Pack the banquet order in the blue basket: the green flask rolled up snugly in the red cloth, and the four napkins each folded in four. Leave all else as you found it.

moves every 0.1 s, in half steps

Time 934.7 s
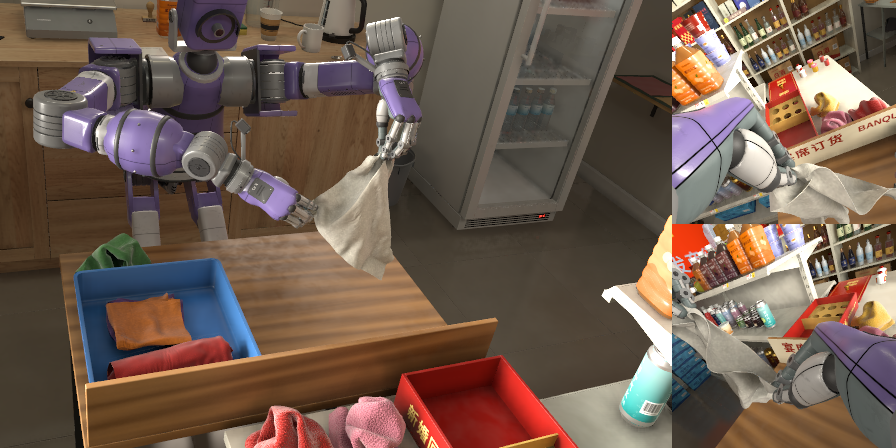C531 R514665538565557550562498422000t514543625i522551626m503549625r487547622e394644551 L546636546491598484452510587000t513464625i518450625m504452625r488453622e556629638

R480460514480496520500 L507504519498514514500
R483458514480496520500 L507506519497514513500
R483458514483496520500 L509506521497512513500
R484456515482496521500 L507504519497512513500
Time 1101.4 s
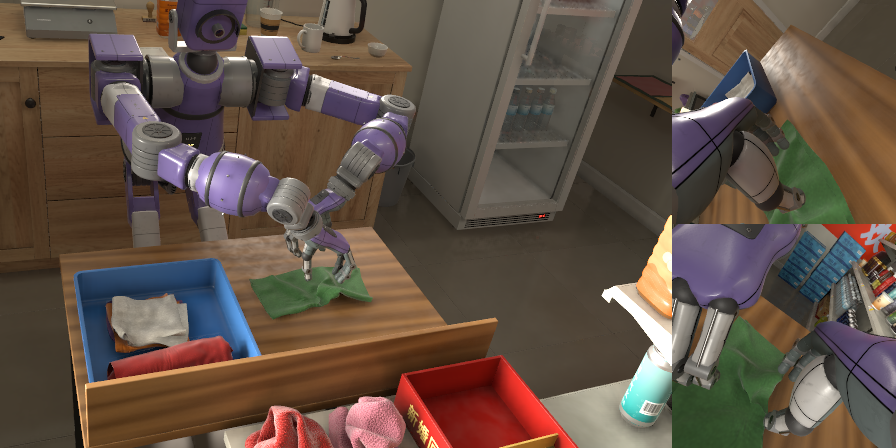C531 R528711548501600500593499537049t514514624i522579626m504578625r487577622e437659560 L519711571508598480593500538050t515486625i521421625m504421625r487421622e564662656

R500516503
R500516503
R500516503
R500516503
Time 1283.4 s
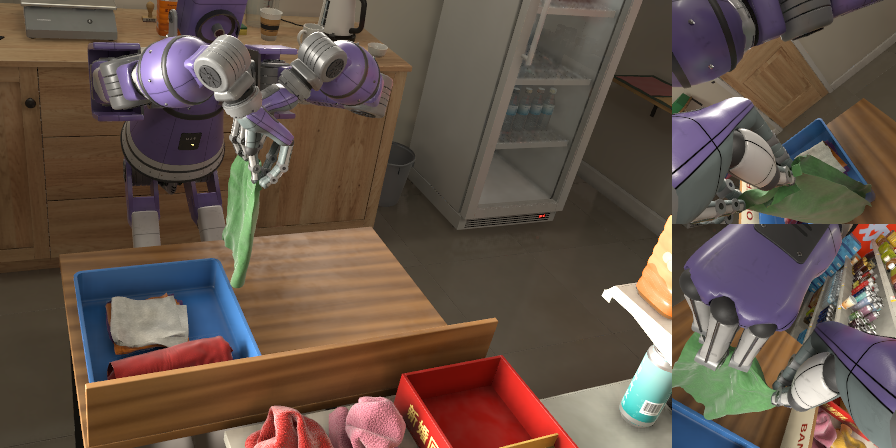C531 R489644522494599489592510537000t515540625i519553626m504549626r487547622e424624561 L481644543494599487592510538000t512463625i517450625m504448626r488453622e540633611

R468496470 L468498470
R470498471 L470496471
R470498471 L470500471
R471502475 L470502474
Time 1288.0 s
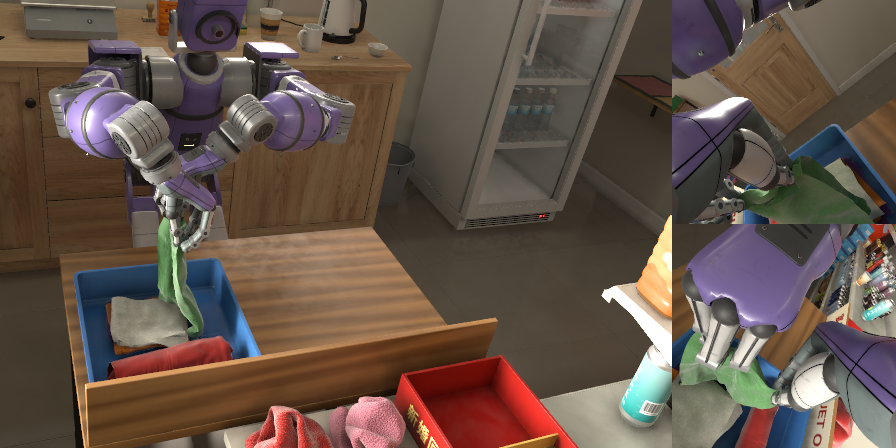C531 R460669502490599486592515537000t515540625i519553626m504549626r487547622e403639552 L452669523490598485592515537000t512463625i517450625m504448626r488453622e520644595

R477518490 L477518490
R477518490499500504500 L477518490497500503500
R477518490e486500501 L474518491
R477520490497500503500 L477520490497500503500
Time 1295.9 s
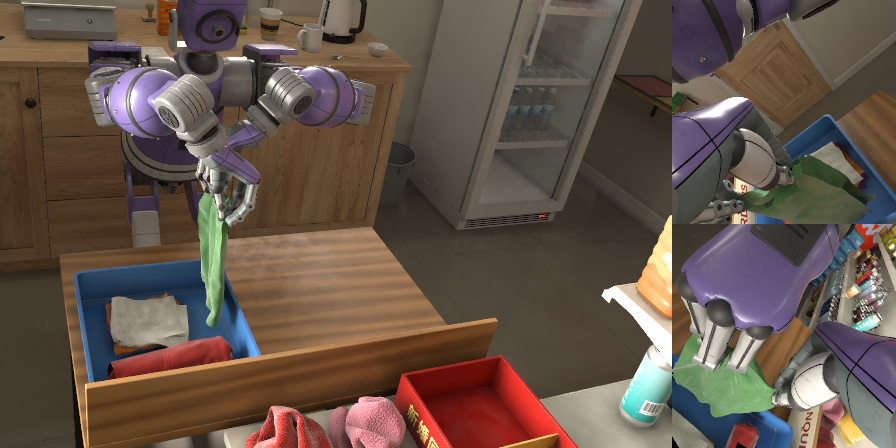C531 R478658509493599488592511537000t515540625i519553626m504549626r487547622e418632556 L470658530494599486592511537000t512463625i517450625m504448626r488453622e531635603

R502514501 L504514501
R500516500 L502516501
R503518500e490506496 L502520501
R502520501e485506495 L503520500
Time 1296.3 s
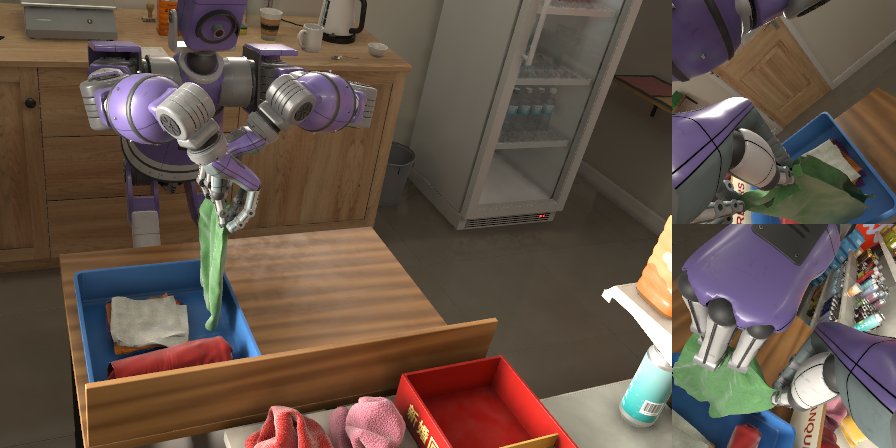C531 R479661509493599488592511537000t515540625i519553626m504549626r487547622e416634555 L470661530494599486592511537000t512463625i517450625m504448626r488453622e532637604

R500512500
L500504500
R500500500
L500500500
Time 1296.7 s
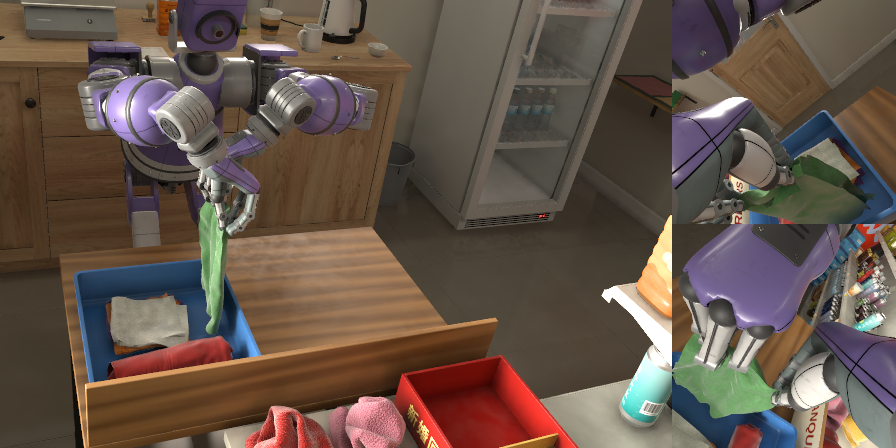C531 R479662509493599488592511537000t515540625i519553626m504549626r487547622e415634554 L471662530494599486592511537000t512463625i517450625m504448626r488453622e533638604

hold
hold
hold
hold
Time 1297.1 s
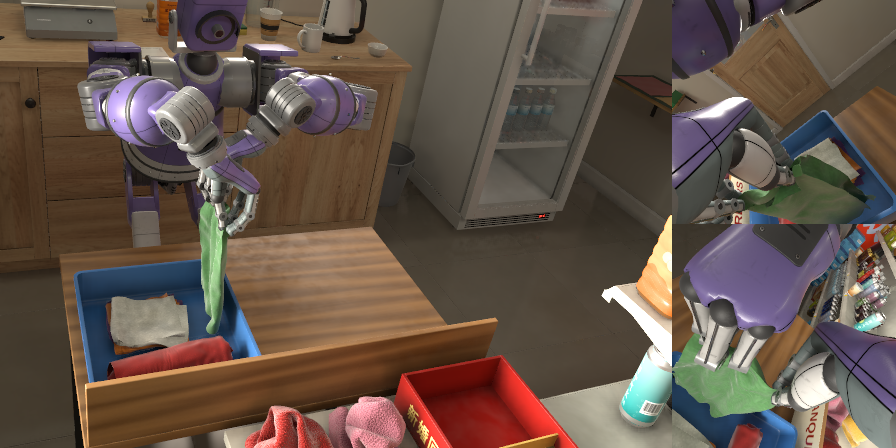C531 R479662509493599488592511537000t515540625i519553626m504549626r487547622e415634554 L471662530494599486592511537000t512463625i517450625m504448626r488453622e533638604

hold
hold
hold
hold
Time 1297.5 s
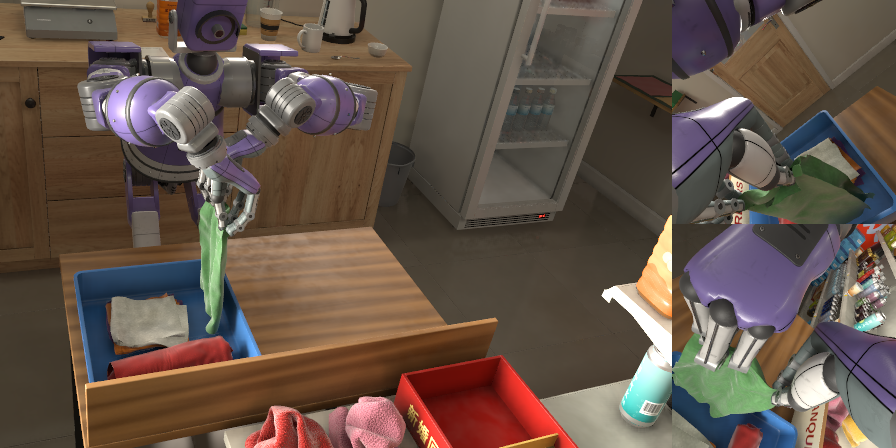C531 R479662509493599488592511537000t515540625i519553626m504549626r487547622e415634554 L471662530494599486592511537000t512463625i517450625m504448626r488453622e533638604

R491504495 L490504496
R481510491 L481508491
R475512489 L475512489
R474510491 L474512491
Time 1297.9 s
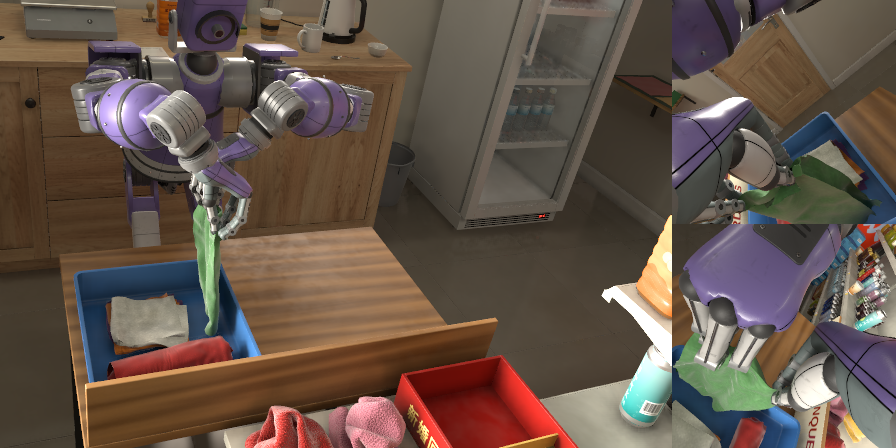C531 R475664507493599488592511537000t515540625i519553626m504549626r487547622e412635554 L467664529494599486592511537000t512463625i517450625m504448626r488453622e531638602

R475508492 L477510490
R477508490 L478508492
R477508490 L477506490e484496491
R475508489499500502500 L475506489499500502500e484494491
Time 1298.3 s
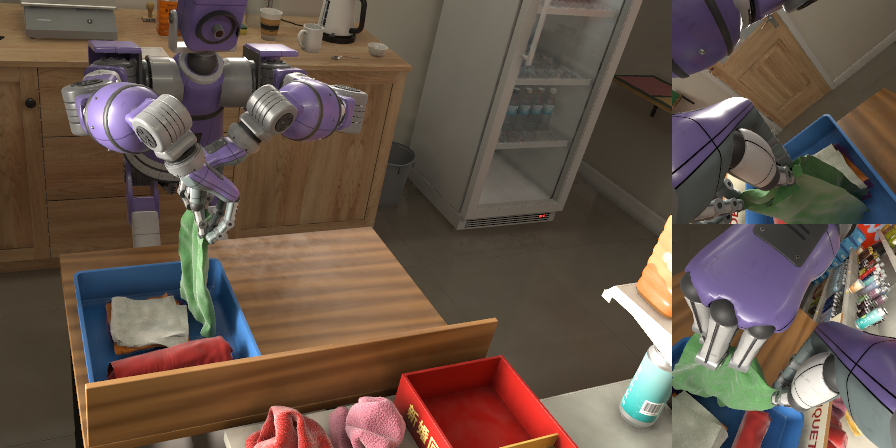C531 R470666506493599488592511537000t515540625i519553626m504549626r487547622e408637553 L462666527494599486592511537000t512463625i517450625m504448626r488453622e527639600

R477506490 L474506491
R477506490500500503500 L477508490500500503500
R475508492500500503500 L477508490
R477508490499500504500 L477506490497500503500
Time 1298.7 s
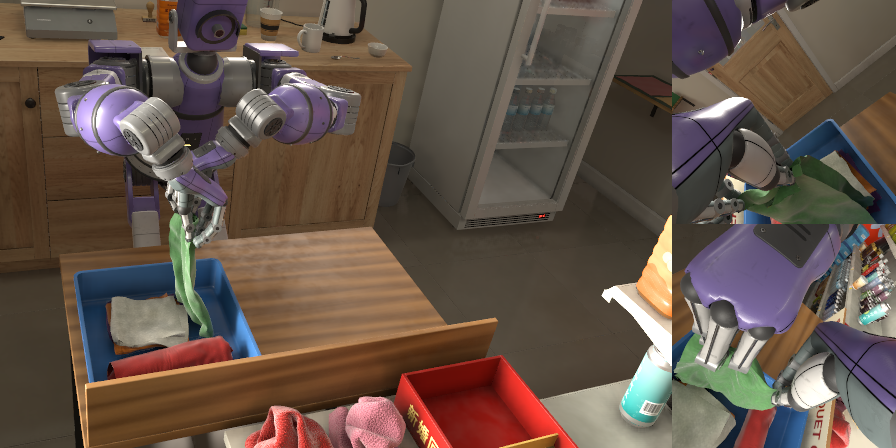C531 R465667504492599488592512537000t515540625i519553626m504549626r487547622e406637552 L457667525492599486592512537000t512463625i517450625m504448626r488453622e524639598

R477506490 L474506491497500503500
R475506489497500503500 L475508492497500503500
R475508489 L477508490499500504500
R477510490499500504500 L477510490
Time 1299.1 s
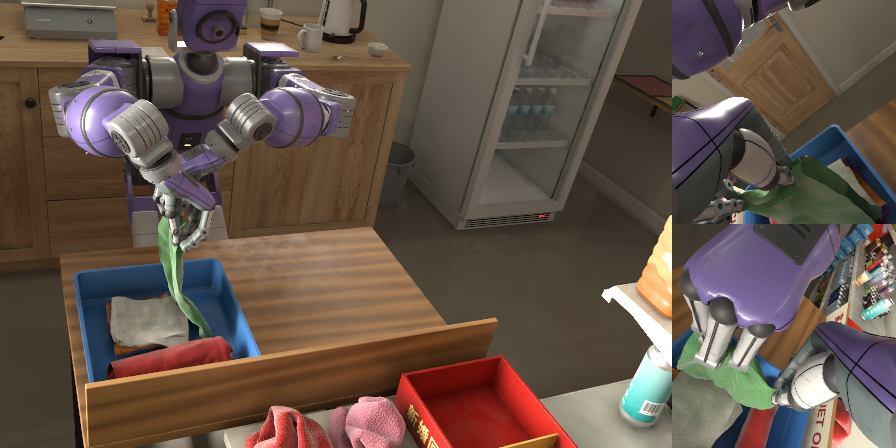C531 R460669502490599486592514537000t515540625i519553626m504549626r487547622e403638552 L452669523490598485592515537000t512463625i517450625m504448626r488453622e521641596

R478510492 L477510490500500503500
R478512492499500504500 L479510490497500503500
R478512492 L478512492497500503500
R478514492497500503500 L478514492497500503500
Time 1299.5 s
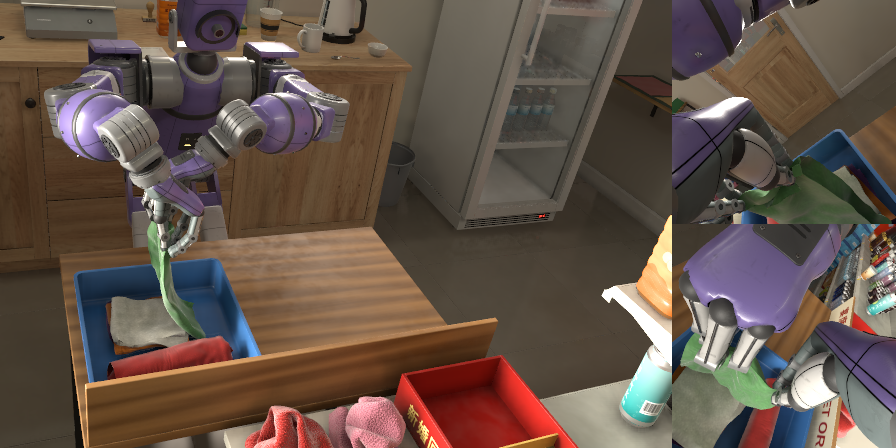C531 R455671500487598486591517537000t515540625i519553626m504549626r487547622e401639551 L447671521488598484591517537000t512463625i517450625m504448626r488453622e518642594

R478516492 L478516492
R480516493500500503500 L481516491499500504500
R488510495500500503500 L487510494
hold
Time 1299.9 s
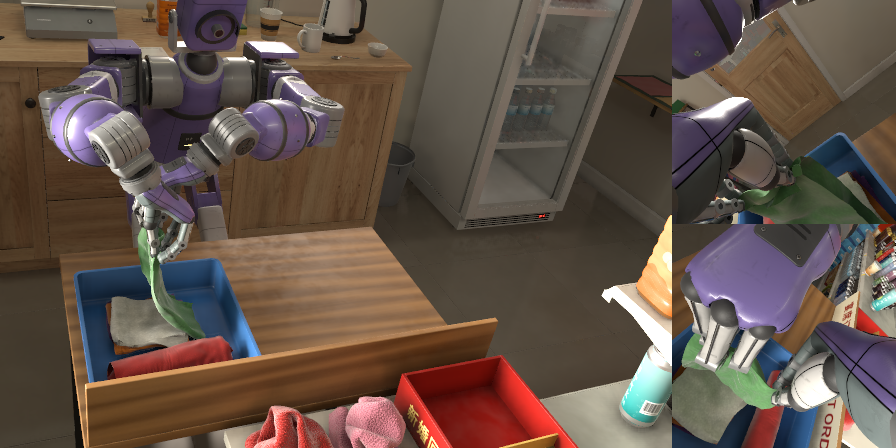C531 R452674498486598485591519537000t515540625i519553626m504549626r487547622e399640551 L444674519486598483591519537000t512463625i517450625m504448626r488453622e515645593

hold
hold
hold
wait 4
R490500496 L493502496
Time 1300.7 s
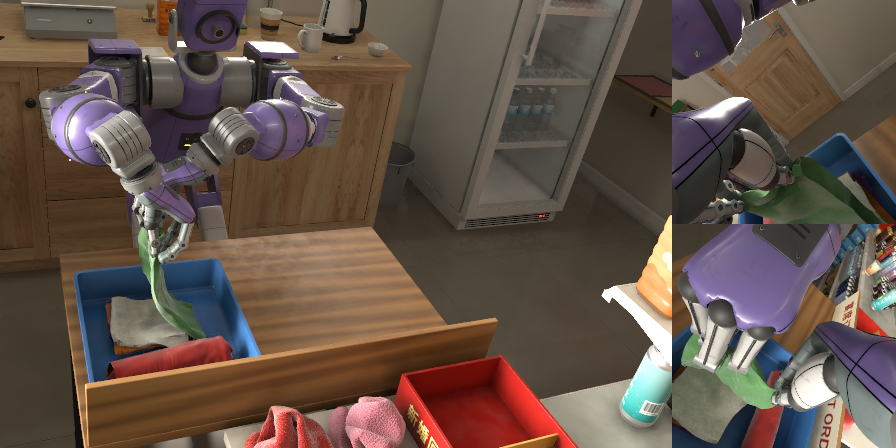C531 R452674498485598485591519537000t515540625i519553626m504549626r487547622e399640551 L444674519486598483591519537000t512463625i517450625m504448626r488453622e515645593

R482502493 L484502494
R477502490e492494501 L478502492
R478504492 L478502492e478492492
R478504492 L480504493
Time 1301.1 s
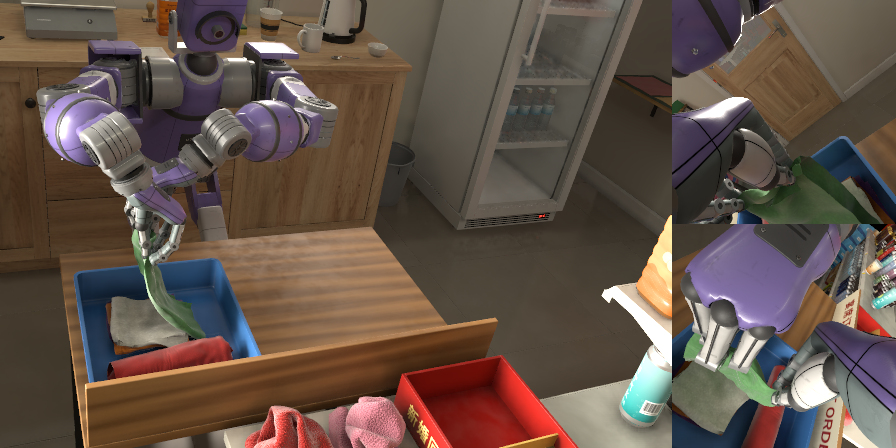C531 R448674497485598485591519537000t515540625i519553626m504549626r487547622e397640551 L440674518486598483591519537000t512463625i517450625m504448626r488453622e511645591

R481506491499500502500 L481504491
R481506491 L481508491499500502500
R484510494500500503500 L482510493
R488508495 L488508495499500502500
